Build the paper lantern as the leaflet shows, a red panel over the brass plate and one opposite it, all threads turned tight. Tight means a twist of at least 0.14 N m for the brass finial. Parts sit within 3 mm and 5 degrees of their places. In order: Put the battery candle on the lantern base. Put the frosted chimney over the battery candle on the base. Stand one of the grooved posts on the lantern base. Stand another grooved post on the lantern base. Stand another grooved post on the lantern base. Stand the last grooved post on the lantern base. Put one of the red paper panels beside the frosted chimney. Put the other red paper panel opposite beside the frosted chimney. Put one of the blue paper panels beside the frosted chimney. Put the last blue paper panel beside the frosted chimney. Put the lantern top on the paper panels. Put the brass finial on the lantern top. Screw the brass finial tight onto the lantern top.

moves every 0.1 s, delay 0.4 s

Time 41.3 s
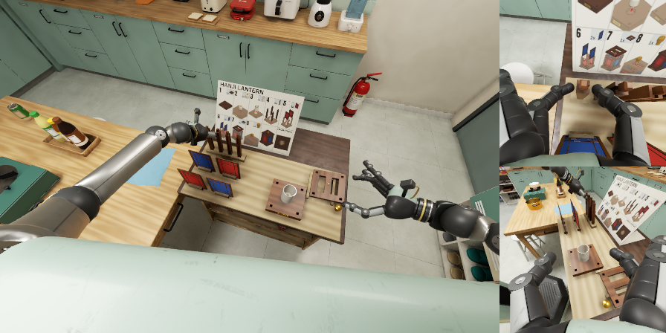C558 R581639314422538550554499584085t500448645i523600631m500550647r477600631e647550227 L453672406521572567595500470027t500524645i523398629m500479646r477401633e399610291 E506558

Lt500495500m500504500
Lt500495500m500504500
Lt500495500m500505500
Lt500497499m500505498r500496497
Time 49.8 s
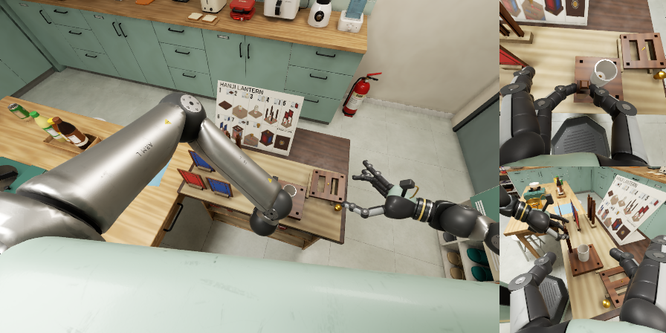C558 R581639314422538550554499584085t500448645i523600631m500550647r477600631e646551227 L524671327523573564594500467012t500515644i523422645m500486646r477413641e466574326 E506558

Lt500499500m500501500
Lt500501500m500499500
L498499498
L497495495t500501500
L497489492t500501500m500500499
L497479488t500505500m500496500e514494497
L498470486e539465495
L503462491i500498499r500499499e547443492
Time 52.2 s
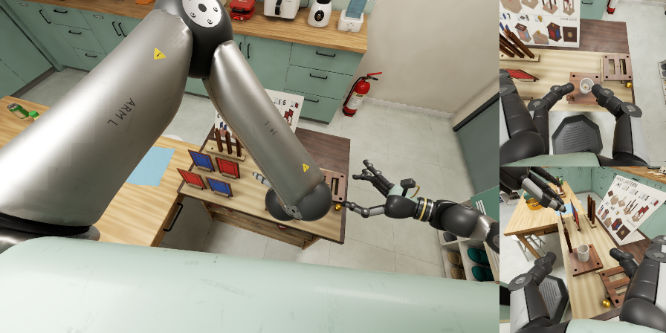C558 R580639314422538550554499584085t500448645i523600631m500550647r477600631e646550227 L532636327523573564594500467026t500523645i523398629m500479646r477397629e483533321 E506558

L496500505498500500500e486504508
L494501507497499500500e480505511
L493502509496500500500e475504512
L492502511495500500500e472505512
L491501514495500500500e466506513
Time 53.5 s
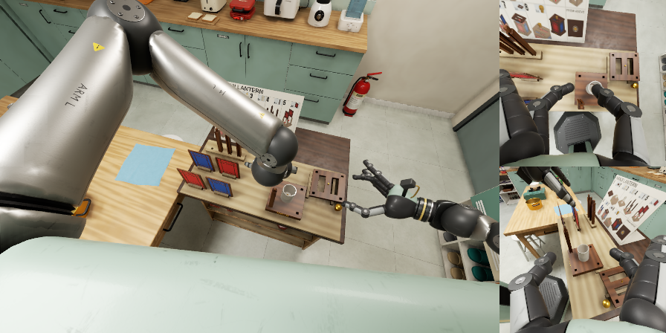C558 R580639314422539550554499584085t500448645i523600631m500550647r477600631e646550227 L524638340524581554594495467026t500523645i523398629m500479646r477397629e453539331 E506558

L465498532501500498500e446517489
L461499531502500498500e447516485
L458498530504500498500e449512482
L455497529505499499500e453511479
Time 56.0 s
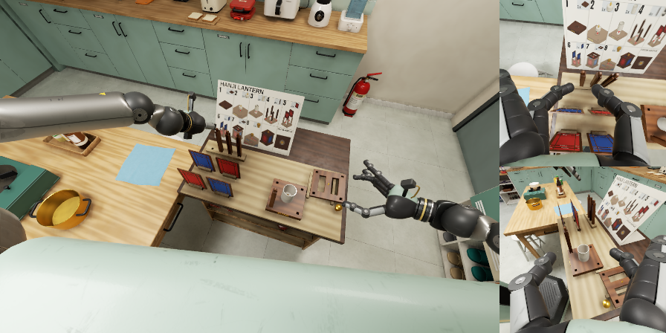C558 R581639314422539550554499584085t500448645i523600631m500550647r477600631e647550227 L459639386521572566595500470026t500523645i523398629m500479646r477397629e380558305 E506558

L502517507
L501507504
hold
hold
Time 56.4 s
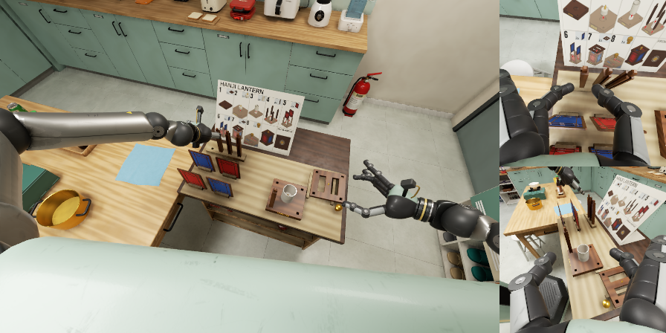C558 R581639314422539550554499584085t500448645i523600631m500550647r477600631e647550227 L461659392521572566595500470026t500523645i523398629m500479646r477397629e387568310 E506558

hold
L501503503
L503507508
L505512512
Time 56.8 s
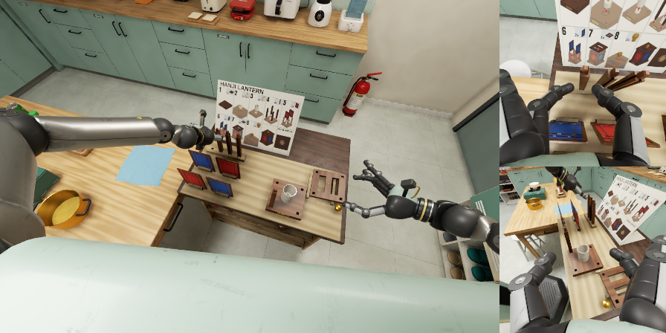C558 R581639314422539550554499584085t500448645i523600631m500550647r477600631e647550227 L462664394521572566595500470026t500523645i523398629m500479646r477397629e390571311 E506558

L505514515501500500500e519505512
L505513512e519502512
L503509509e515501509
L500504504e509502505
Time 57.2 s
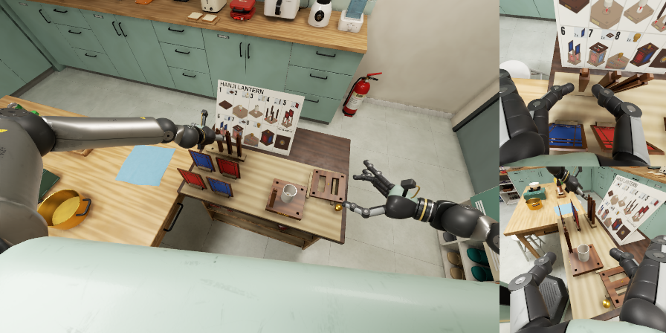C558 R581639314422539550554499584085t500448645i523600631m500550647r477600631e647550227 L463666397521572566595500470026t500523645i523398629m500479646r477397629e392572313 E506558

Le503500502
hold
hold
Lt500498500m500501500
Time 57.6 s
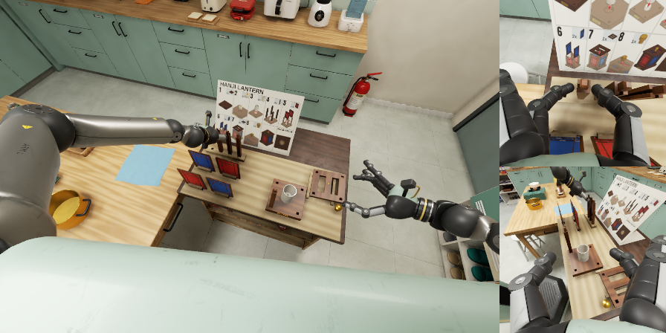C558 R581639314422539550554499584085t500448645i523600631m500550647r477600631e647550226 L465672402521571567595500470026t500523645i523398629m500479646r477397629e399573317 E506558

Lt500495500m500504500
hold
Lt500495500m500504500
Lt500495500m500504500
Lt500495500m500504500
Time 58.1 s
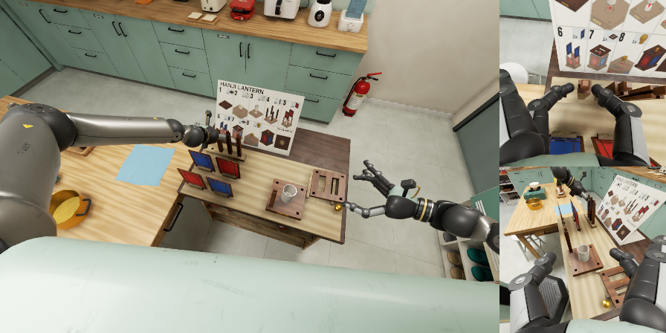C558 R581639314422539550554499584085t500448645i523600631m500550647r477600631e647550227 L464671402521571567595500470026t500523645i523398629m500479646r477397629e399573317 E506558

Lt500495500m500504500
Lt500496498m500507497r500501501
Lt500491496i500504503m500516493r500504503
Lt500487493i500507506m500523489r500507505
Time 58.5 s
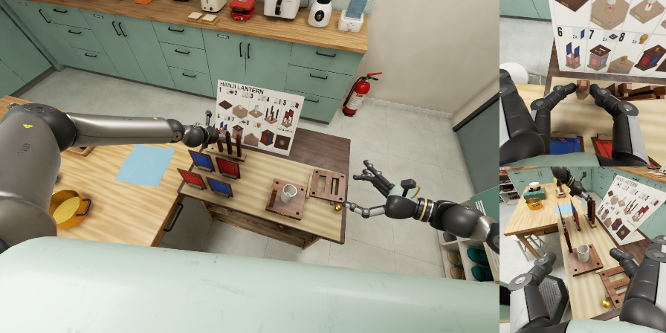C558 R581639314422538550554499584085t500448645i523600631m500550647r477600631e647550227 L464672402521571567595500470017t500518645i523398629m500483646r477397629e399573317 E506558

L500498499m500521491r500506505
L500494499t500486494i500506505m500521491r500506505
L499487500i500506505r500507505
L498478500i500506505
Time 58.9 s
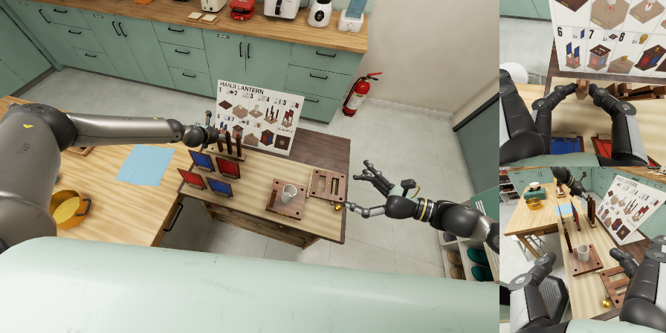C558 R581639314422538550554499584085t500448645i523600631m500550647r477600631e647550227 L464672402521571567595500470013t500516645i523398630m500485646r477399630e399573317 E506558

L499470499r500507504
L499464499i500503502r500507504
L499458500i500502501r500507504
L499451500i500503502r500507504
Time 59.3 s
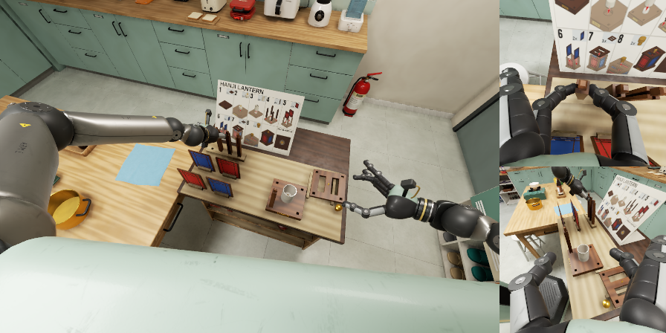C558 R581639314422538550554499584085t500448645i523600631m500550647r477600631e647550227 L465669402521571567595500470012t500515644i523406636m500485646r477406637e398572317 E506558

L499443500r500507503
L500441499i500503502
L501439499500499499500i500501501r500504502
L505447498499495494500
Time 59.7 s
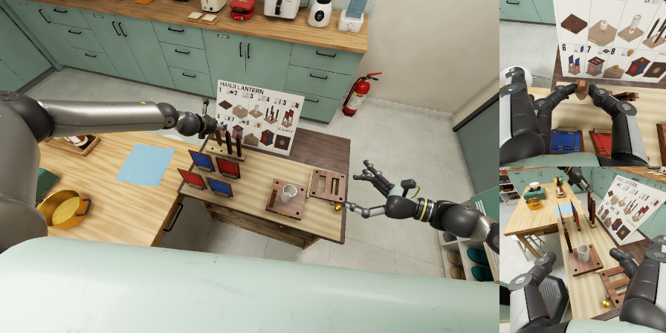C558 R581639314422538550554499584085t500448645i523600631m500550647r477600631e647550227 L465654402521571567595500470012t500515644i523411640m500485646r477415641e394564316 E506558

L512460496497490488500e502486501
L521478493495481479500i500498499m500522490e507496506
L530492491494474472500
L534502489493471468500
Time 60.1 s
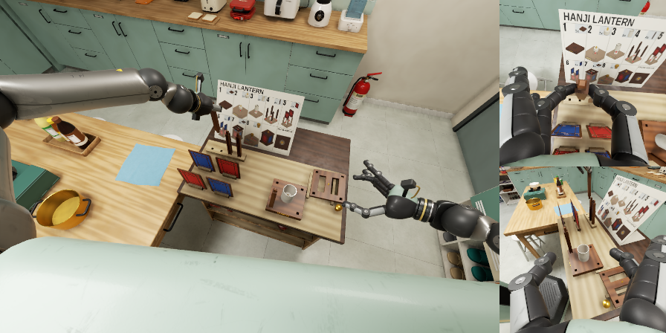C558 R581639314422538550554499584085t500448645i523600631m500550647r477600631e647550227 L465629402521571567596499471012t500515644i523414642m500485646r477422645e389553313 E506558

L534504488493469466500
L535504486492468464500
L533503485492469464500
L532503483491470463500
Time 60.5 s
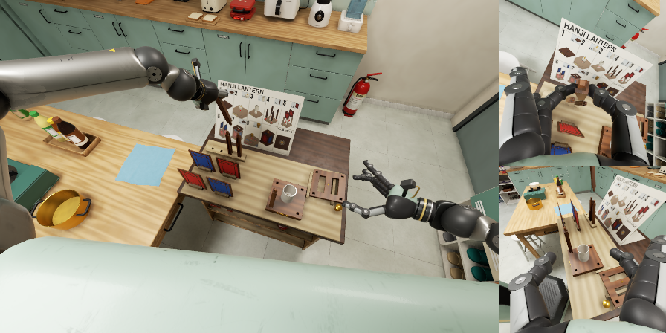C558 R581639314422538550554499584085t500448645i523600631m500550647r477600631e647550227 L474618399524569569595469498012t500515644i523412641m500485646r477423645e391551315 E506558

L532503481490470462500
L530504482490471463500
L530506481490471463500
L528509479489471463500e519534498
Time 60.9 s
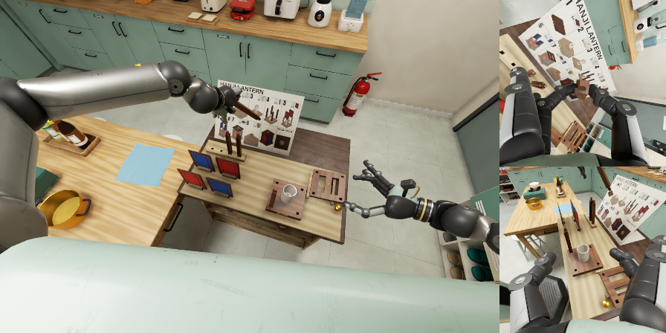C558 R581639314422539550554499584085t500448645i523600631m500550647r477600631e647550227 L489620394526564572558430541012t500515644i523412641m500485646r477423645e397561319 E506558

L527512478488470462500
L526515477488471462500
L526517476488471462500
L525516476488471462500
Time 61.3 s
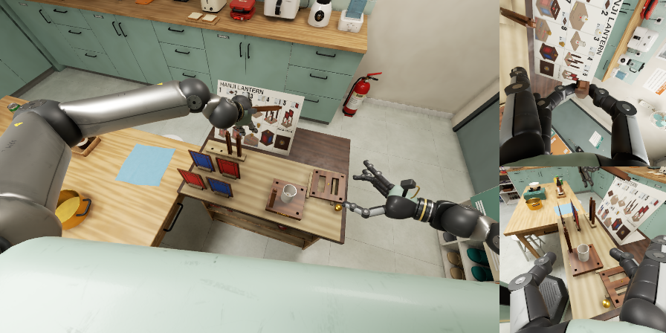C558 R581639314422539550554499584085t500448645i523600631m500550647r477600631e647550227 L503622387529560574491424565012t500515644i523412641m500485646r477423645e404575319 E506558

L524515475488472462500
L523513474487472462500
L520510475487472463500
L520510474487471463500
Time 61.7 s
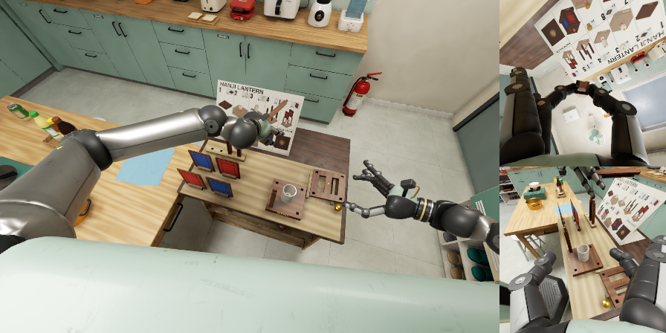C558 R581639314422539550554499584085t500448645i523600631m500550647r477600631e647550227 L515629377529558576428461557012t500515644i523412641m500485646r477423645e412592315 E506558

L520508474487471463500
L519506474487471463500
L518504473486471463500
L516502473486471464500
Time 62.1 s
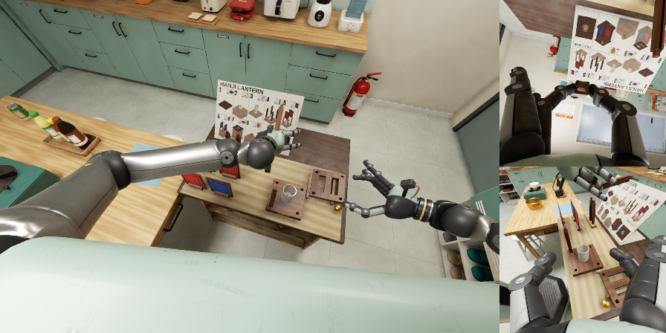C558 R581639314422538550554499584085t500448645i523600631m500550647r477600631e647550227 L525635367529557577404519522012t500515644i523412641m500485646r477423645e419603311 E506558

L515500472486471465500
L514499472486470465500
L514498471486469464500
L513497471486469465500
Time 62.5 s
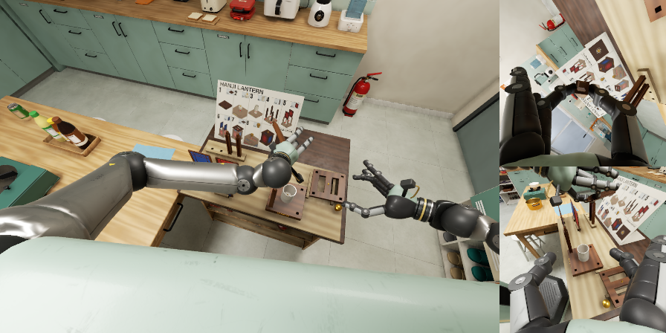C558 R581639314422538550554499584085t500448645i523600631m500550647r477600631e647550227 L534638356527558577431567474012t500515644i523412641m500485646r477423645e429605312 E506558

L513497471485469466500
L512497469484468466500
L511496469485468468500e535485503
L510495469485467468500e529489500
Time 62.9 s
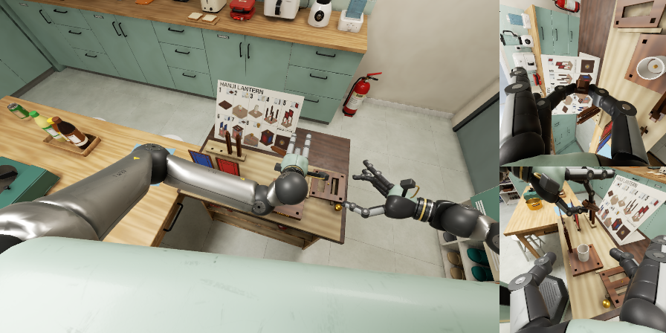C558 R581639314422538550554499584085t500448645i523600631m500550647r477600631e647550227 L541639344525561575492579439012t500515644i523412641m500485646r477423645e443601317 E506558

L508496470485468470500e520499496
L507504473487472473500e515507492
L506514478489477477500e509516488
L504530485492485485500e502526483
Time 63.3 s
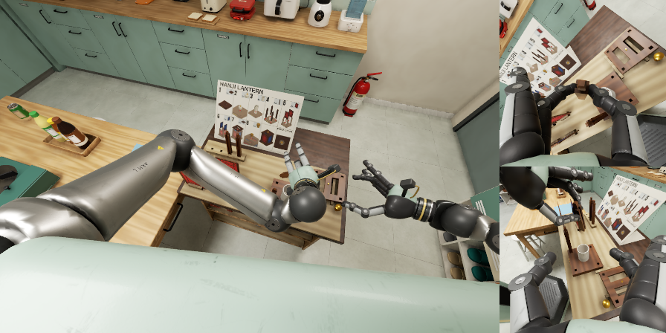C558 R580639314422538550554499584085t500448645i523600631m500550647r477600631e646550227 L546638331523566572558550436012t500515644i523412641m500485646r477423645e458593320 E506558

L501543492496492492500e497534477
L499545496499497497500e492536475
L498541498e490535473
L498529498e492527478
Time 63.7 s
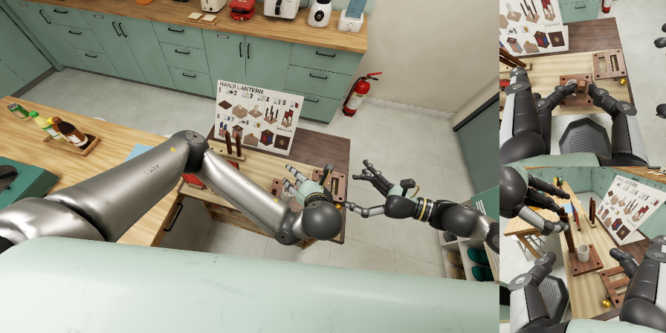C558 R580639314422538550554499584085t500448645i523600631m500550647r477600631e646550227 L550640320521571568592508462012t500515644i523412641m500485646r477423645e465594318 E506558

L499516498
L499507499
L499502499
hold
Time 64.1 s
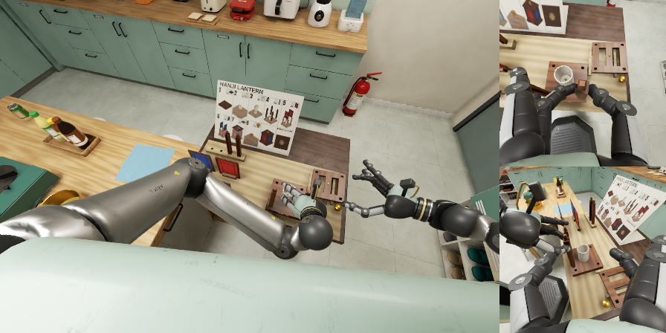C558 R580639314422539550554499584085t500448645i523600631m500550647r477600631e646550227 L551659318521572566595500469012t500515644i523412641m500485646r477423645e463608307 E506558

hold
L500499500500497500500
L501500501500495501500
L503500501500494502500
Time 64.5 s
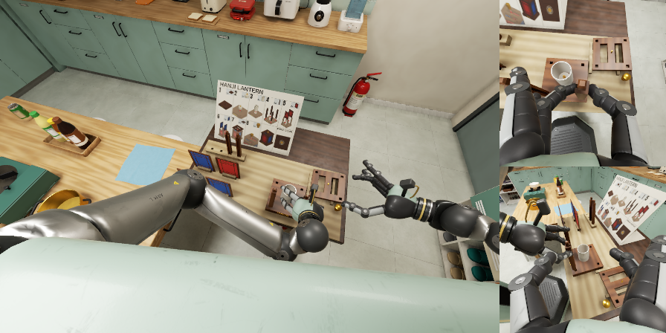C558 R580639314422538550554499584085t500448645i523600631m500550647r477600631e646551227 L551664318521572566595500469012t500515644i523412641m500485646r477423645e462612304 E506558

L502500500500495502500
L501499500501497501500
hold
R498499499 L498499499
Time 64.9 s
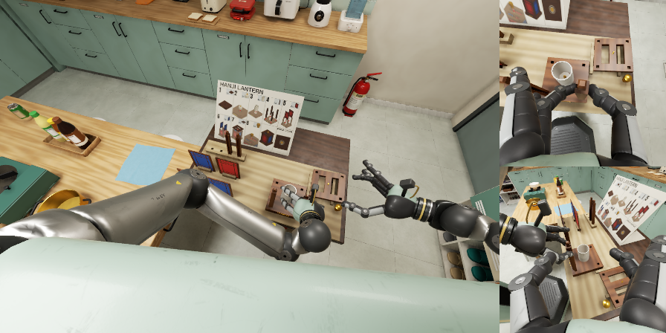C558 R581639314422538550554499584085t500448645i523600631m500550647r477600631e647551227 L551665319518572567596501473012t500515644i523412641m500485646r477423645e464611304 E506558

hold
hold
hold
L499500498
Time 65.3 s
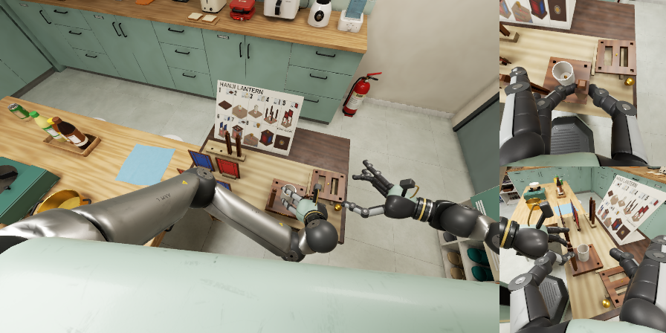C558 R580639314422538550554499584085t500448645i523600631m500550647r477600631e646551227 L552665319514571569597503478012t500515644i523412641m500485646r477423645e468610304 E506558

L499503498499499500500
L499504499
L498505499
L499505499
L499505499
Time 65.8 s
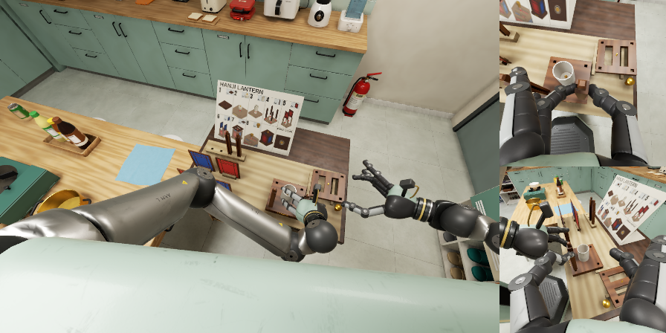C558 R580639314422538550554499584085t500448645i523600631m500550647r477600631e646551227 L552665319514572568597503478012t500515644i523412641m500485646r477423645e468610304 E506558

L499504499t500487495
L499505499
L499505499
L498504499
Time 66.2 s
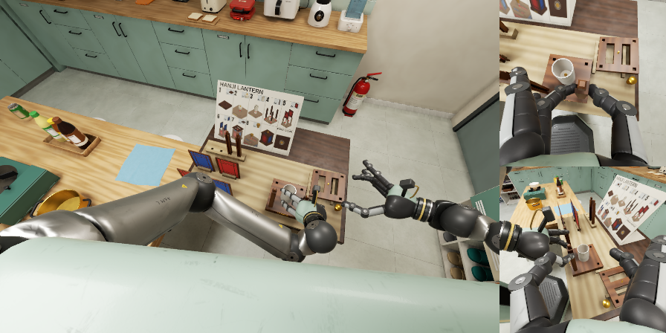C558 R580639314422538550554499584085t500448645i523600631m500550647r477600631e646551227 L552668319513572568598503478012t500515644i523412641m500485646r477423645e467612302 E506558

L498503498
hold
L499499499
hold
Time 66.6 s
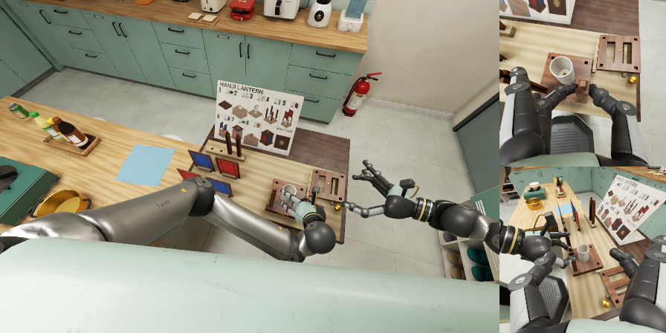C558 R580639314422538550554499584085t500448645i523600631m500550647r477600631e646551227 L552670319513572568598503478012t500515644i523412641m500485646r477423645e467614299 E506558

hold
hold
hold
hold
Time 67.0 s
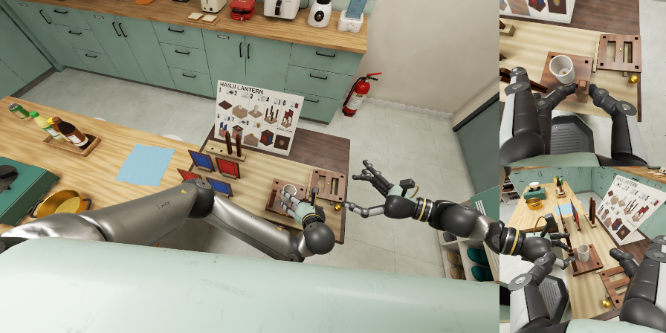C558 R580639314422538550554499584085t500448645i523600631m500550647r477600631e646551227 L552671319513572568598503478012t500515644i523412641m500485646r477423645e467615299 E506558

Lt500488496m500520491
Lt500495498m500509496
Lt500501500i500499500m500500501
L499499498m500499500
L498495496t500501500
L498489493t500501500m500500499
L498481489t500502500i500501501m500499500
L499475488t500506500i500498499m500496500r500495498
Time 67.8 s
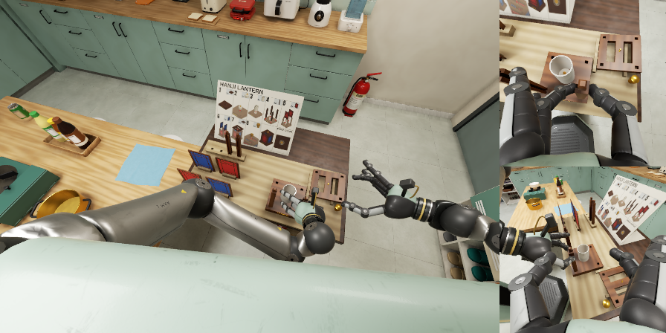C558 R580639314422538550554499584085t500448645i523600631m500550647r477600631e646551227 L552671319513572568598503478015t500516645i523412641m500484647r477423645e467615299 E506558

L503472497499500499500t500506500i500492494m500495500r500486492e503485513
L508471509498500497500i500489492m500496500r500486492e494496506
L510472526497501495500t500502500m500498500r500486492
L508476541497501495500i500494495r500487491
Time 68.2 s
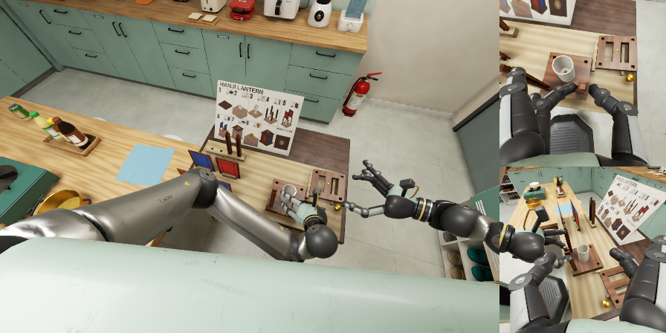C558 R580639314422538550554499584085t500448645i523600631m500550647r477600631e646551227 L551665316513572568598502478018t500518645i523412641m500483646r477423645e469610303 E506558

L498483550499501496500i500496497r500489492
L488487554500501496500i500496497
L478493554500501496500i500493494
L471497551501501497500i500496496r500498498
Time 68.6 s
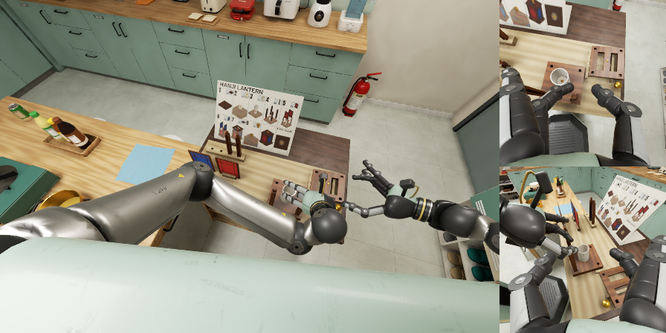C558 R580639314422538550554499584085t500448645i523600631m500550647r477600631e646551227 L555653323518574565597497477027t500523645i523404635m500479646r477407637e467607307 E506558

L464501548i500497497
L460503544502500499500r500498498e479520472
L456506540503500499500r500497497e480517473
L453507537503501500500e484514472
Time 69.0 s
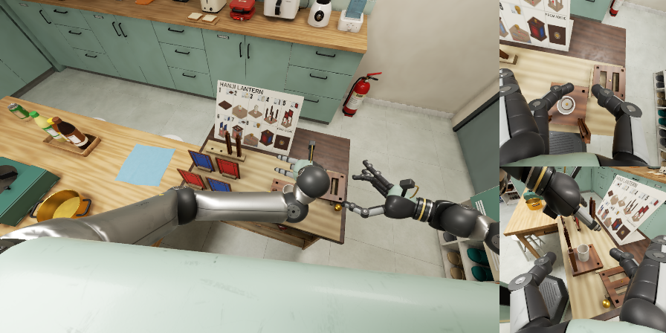C558 R580639314422538550554499584085t500448645i523600631m500550647r477600631e646551227 L550649346522574563597491476027t500523645i523399631m500479646r477399631e456620296 E506558

L449507533e487512471
L447507529502501501500e490510473
L445508525502501501500e492509476
L445508521502501502500e494507478
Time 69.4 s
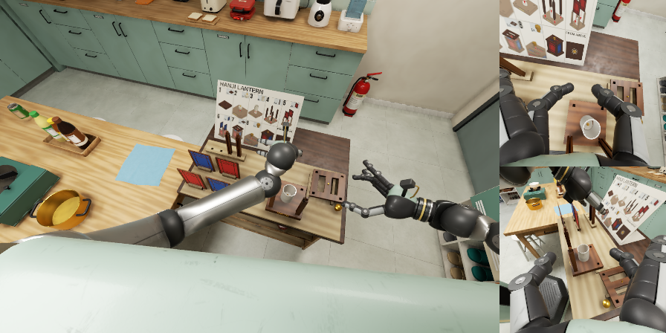C558 R581639314422538550554499584085t500448645i523600631m500550647r477600631e646551227 L533650365523572565597491476027t500523645i523398629m500479646r477400631e448629284 E506558

L443508518501501502500e496506480
L443506515501502502500e497505483
L443506511501502503500
L443507510501501503500
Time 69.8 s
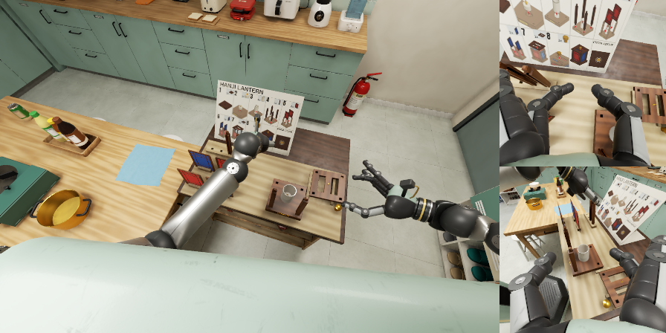C558 R581639314422538550554499584085t500448645i523600631m500550647r477600631e647551227 L510654378523572566596494474027t500523645i523398629m500479646r477400631e443633271 E506558

L454510511501501502500
L468513512501501501500
L484512511
L494509509500500501500
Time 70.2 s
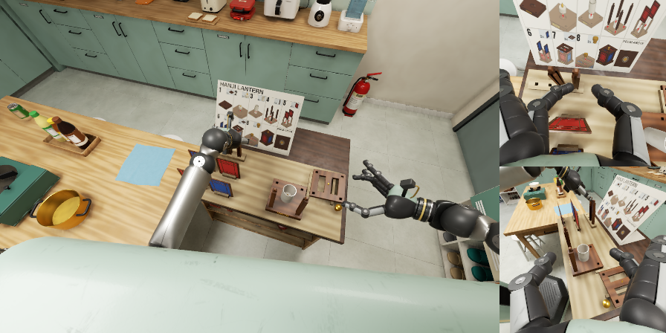C558 R581639314422538550554499584085t500448645i523600631m500550647r477600631e647551227 L485657385522572566596498471027t500523645i523398629m500479646r477400631e442636264 E506558

L498504505e494498507
hold
hold
hold
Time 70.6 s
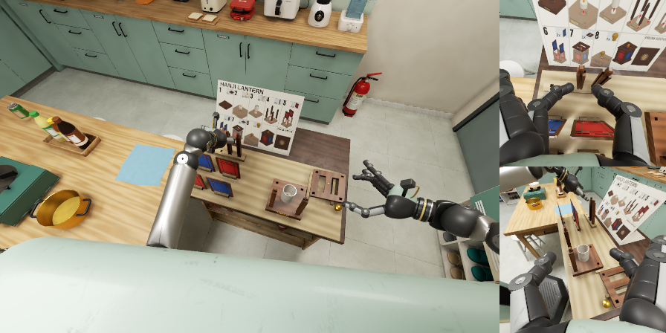C558 R581639314422539550554499584085t500448645i523600631m500550647r477600631e647551227 L474662390521571567595500470027t500523645i523398629m500479646r477400631e443636263 E506558

L500504503
L501509507
L502513512501500499500
L503516515501499499500
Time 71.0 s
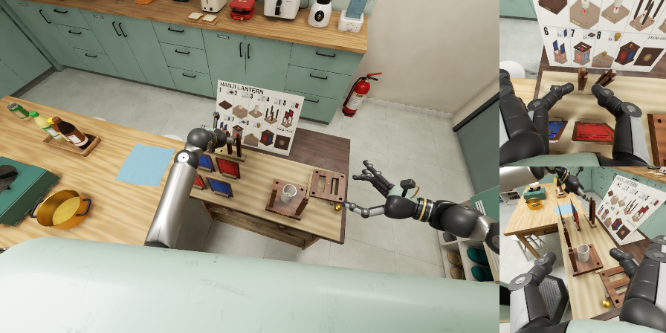C558 R581639314422538550554499584085t500448645i523600631m500550647r477600631e647551227 L474663391521571567595501470027t500523645i523398629m500479646r477400631e441635265 E506558

L503514513
L502510509
hold
L500501500
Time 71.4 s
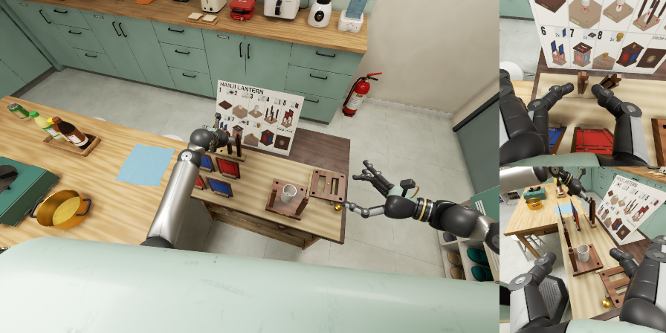C558 R581639314422538550554499584085t500448645i523600631m500550647r477600631e647551227 L475668395521571567595500470027t500523645i523398629m500479646r477400631e441635267 E506558

L499499499
hold
hold
hold
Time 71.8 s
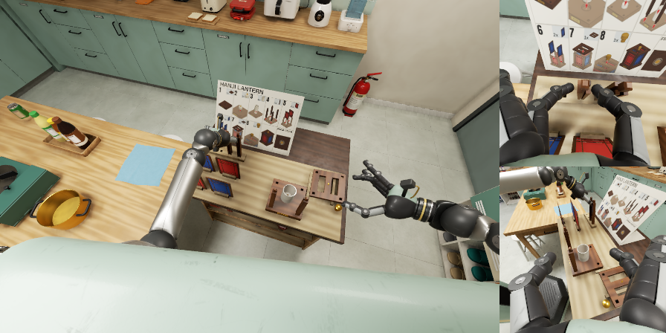C558 R581639314422538550554499584085t500448645i523600631m500550647r477600631e647551227 L476671398521571567596500471027t500523645i523398629m500479646r477400631e442634271 E506558

Lt500497500m500503500r500498498
Lt500495500m500504500
Lm500504500
Lt500495500m500504500
Lt500495500m500504500r500497497
Lt500495500m500504500
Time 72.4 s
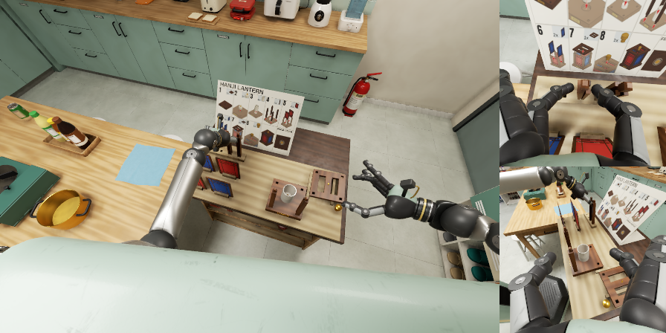C558 R581639314422538550554499584085t500448645i523600631m500550647r477600631e647551227 L476671399521571567596500471026t500523645i523398629m500479646r477400631e442634271 E506558

Lt500499500m500501500
Lt500495498i500502502m500509497r500498498
Lt500490495i500506505m500517492r500501501
Lt500486494m500522490r500504503
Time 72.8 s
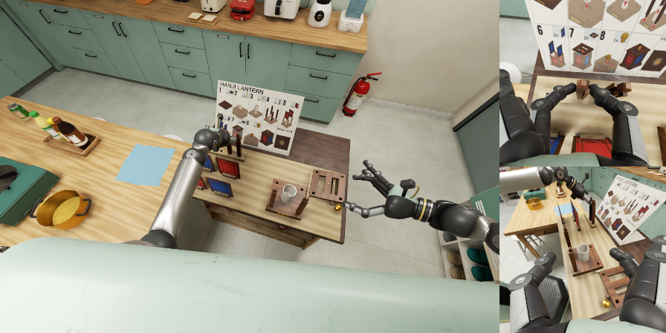C558 R581639314422538550554499584085t500448645i523600631m500550647r477600631e647551227 L476671399521571567596500471016t500517645i523398629m500483646r477401632e442634271 E506558

L499496499i500506505r500506504
L499491499t500486494i500506505m500521490r500506505
L499483499i500507505m500521491r500507504
L499474499i500507505r500507504
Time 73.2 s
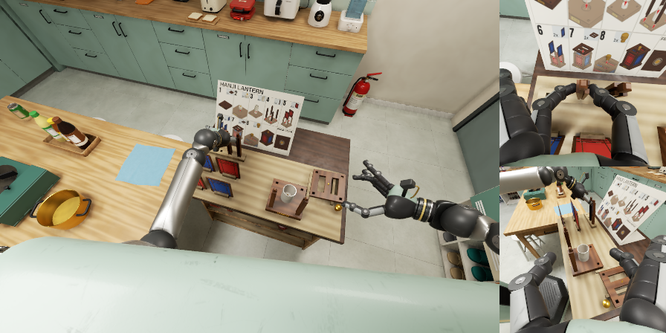C558 R581639314422538550554499584085t500448645i523600631m500550647r477600631e647551227 L476671399521571567596500471013t500515645i523401632m500485646r477402634e442634271 E506558

L500465500i500507504r500507504e503498507
L499460500i500507504r500507504e505497509
L498453500i500506504r500507504e510496511
L499447499i500506503r500506503e516494514
